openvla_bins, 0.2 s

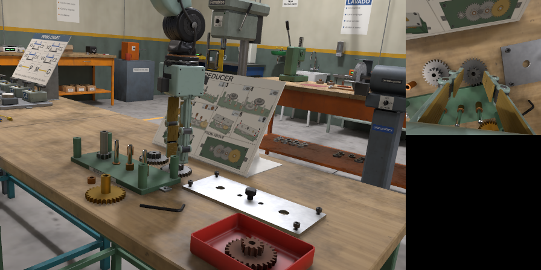R -72 47 1016, -7 97 24, 49 24 -84, 54. Base. Camera 356, 7 -97 -24

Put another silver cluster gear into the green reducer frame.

128 138 130 128 128 128 79 128 128 128
